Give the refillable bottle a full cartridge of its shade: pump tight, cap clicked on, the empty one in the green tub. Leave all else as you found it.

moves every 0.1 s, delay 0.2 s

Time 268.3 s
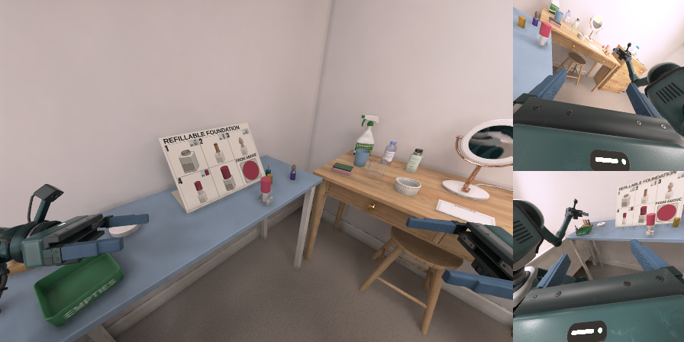C527 R575564305404507528528504596110e616593223 L438563313596508525526463411110e396605240 E503528

hold
B501498501
B504493502
B507486504
B511480506
B514475508
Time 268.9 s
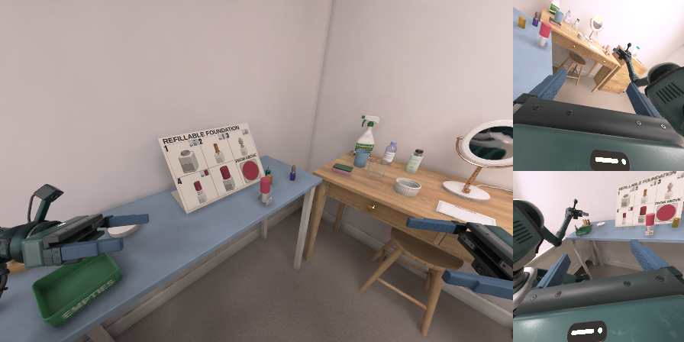C527 R576564306404507528528504596110e618593224 L440563313596508526527463411110e398605241 E503528

B516470510
B518467511
B519466511
B519467511
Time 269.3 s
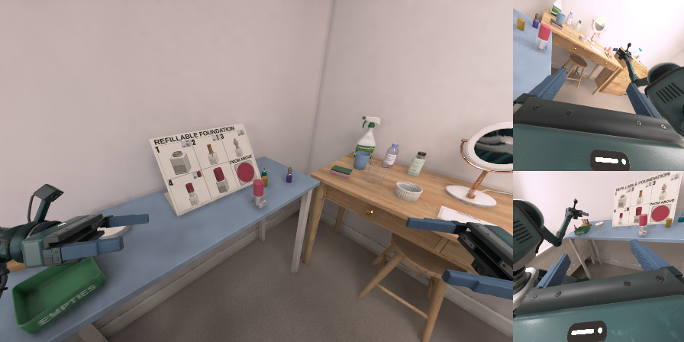C527 R576568304404507528529504596110e615597221 L439567312597508525526463411110e395609240 E503528

B517468510
B516471509
B513475508
B510481507
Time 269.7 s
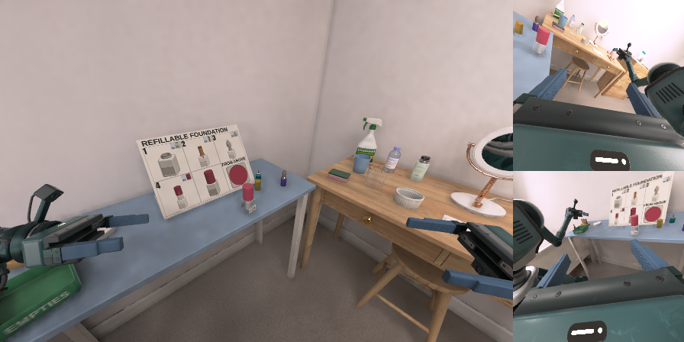C527 R581569302404507528528504596110e621598219 L445567310596508525526463411110e401610237 E503528

B507487505
B504494502
hold
hold
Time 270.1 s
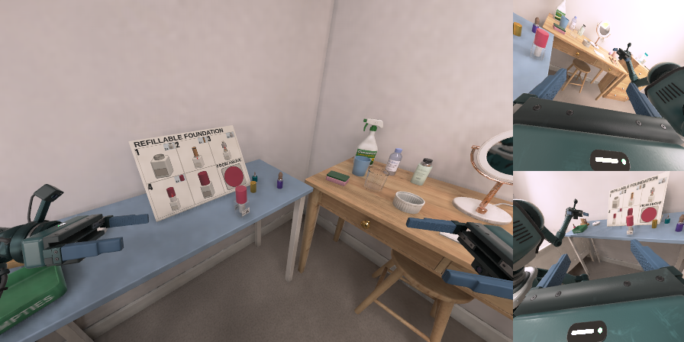C528 R576566305404507528528504596110e617595223 L440565313596508525526463411110e397607241 E503528

hold
hold
hold
E512500
E538500
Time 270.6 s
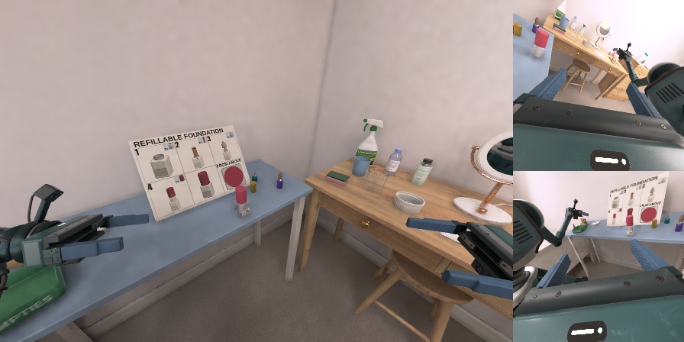C528 R576566304404507528528504596110e617595223 L440565313596508525526463411110e397607240 E503528

E572500
E602500
E618499
E616499
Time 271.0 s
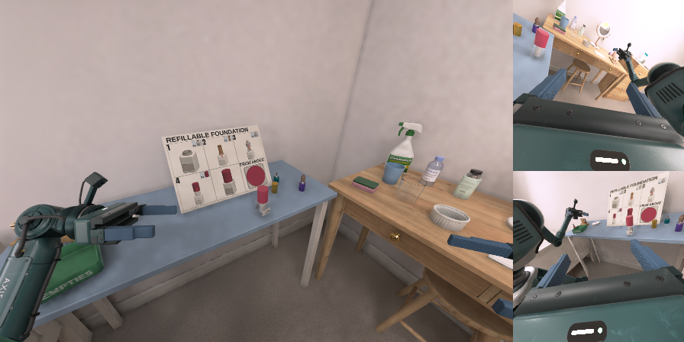C527 R580565297409507540540504591110e610594211 L446564323599508512514463408110e395606257 E514528

E596500
E561500
hold
hold
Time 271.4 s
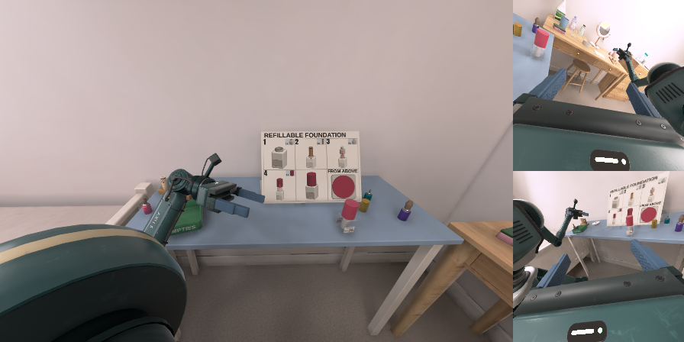C527 R606565251438507578578504562110e592594161 L499563337593508465470463412110e423606302 E541528

hold
hold
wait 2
R499501505 L503501501501499500500
R498503511500501500470 L507502502502498501460
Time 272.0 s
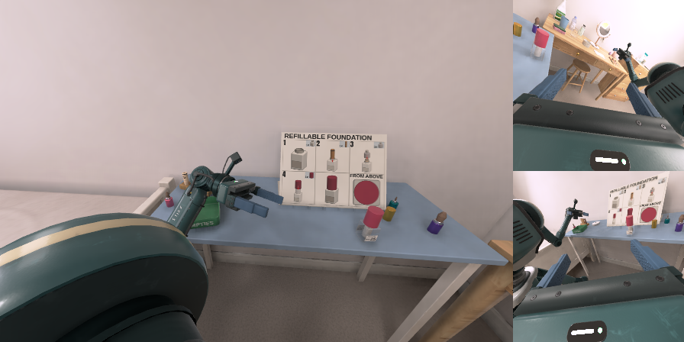C527 R606567236447507584585504553110e583596147 L510565332589508455461463416110e430608306 E544528

R497506519499503499500 L513503503503496502500
R496510527499505499500 L519504504504494503500
R494513537499506499500 L526506506506492505500
R493515545499507499500 L532507508508490506500
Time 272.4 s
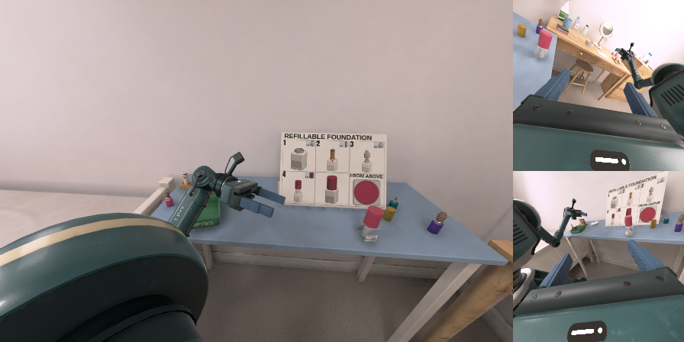C527 R606568240449507585586504551097e584596149 L513566333590510458464464414095e431607307 E544528

R491518553499508499500 L536508509508489507500
R490520558498508499500 L539508510509488508500
R491520559498509498500 L540509510509487509500
R491520559498510498500e509511533 L540509509508487509500
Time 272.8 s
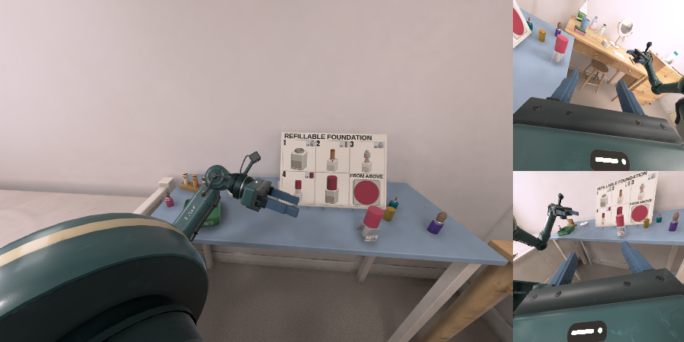C527 R602574260457510590590503543080e586599154 L526569336593522472479471407070e433605312 E544527

R491520560498509499500e507513539 L540509509507488509500
R491520560498509499500e505513543 L540509510507489510500
R491520560498510499500e500514546 L539509510506489510500
R491520560498510499500e494515549 L538509509505488510500
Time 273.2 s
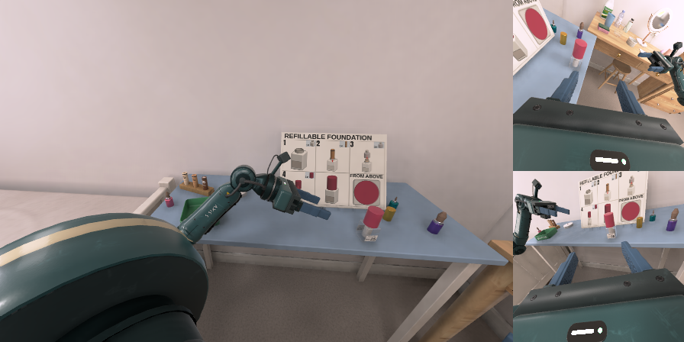C527 R598583286468513594595502532080e590603169 L544573341593537492499481402070e439600322 E544527

R490520560498509499500e489514552 L539509508505488511500
R490521559497509499500e483513553 L538509508505489511500
R491520555497508499500e480510551 L535508508504490511500
R492517549498508499500 L531507506502491510500
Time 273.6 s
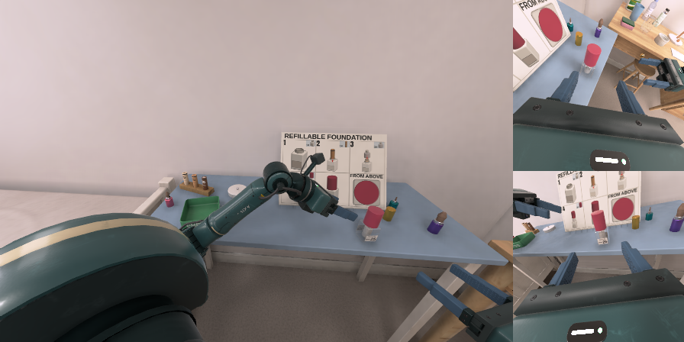C527 R593591311481516597598501519080e588609189 L561577345585551511518491402070e457597330 E544527

R494514540498507500500 L526505505501493508500
R495512532498505500500 L519504504501495506500
R497509522499503500500 L513503502501496504500
R498505514499502500500 L508502501
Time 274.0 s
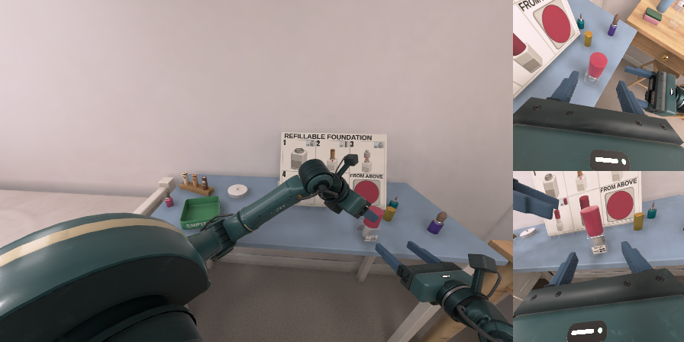C527 R589598333492520598600500508080e580612209 L574580348575562523531498405070e475593332 E544528

R499503506 L504501501500499501500
R499501502 L501500501
hold
hold
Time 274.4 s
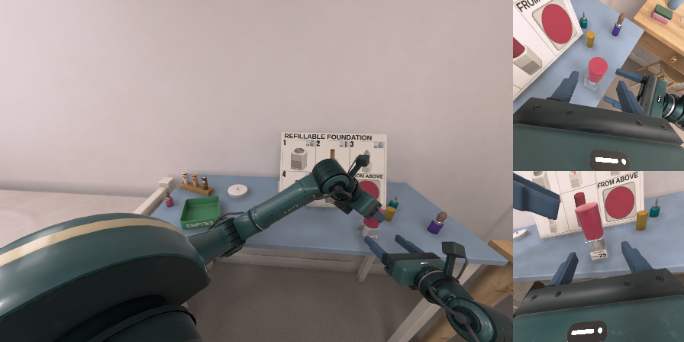C527 R588601340495521598600500505080e577612215 L578581349571565527535500406070e480591332 E544527

hold
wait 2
R499501503500500500486 L503503501500500500494
R499502508 L507507503
R498503515 L513513506
